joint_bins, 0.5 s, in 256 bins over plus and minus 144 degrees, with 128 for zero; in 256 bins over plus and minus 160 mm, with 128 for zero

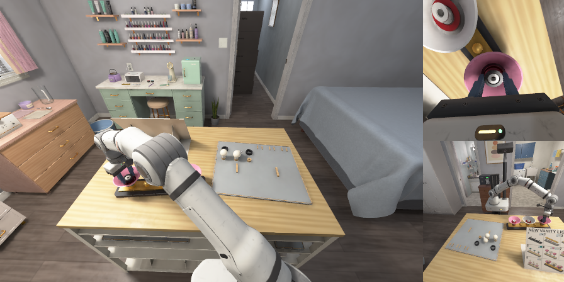R joints -54 52 62 0 66 169, 463 562 916, 0 0 -100, -91 42 0, 40. Torso joints 471. Base. Camera 9 153 1514, 78 2 -63, 3 -100 0

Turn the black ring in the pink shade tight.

128 128 128 128 128 126 128 128 128 128 128
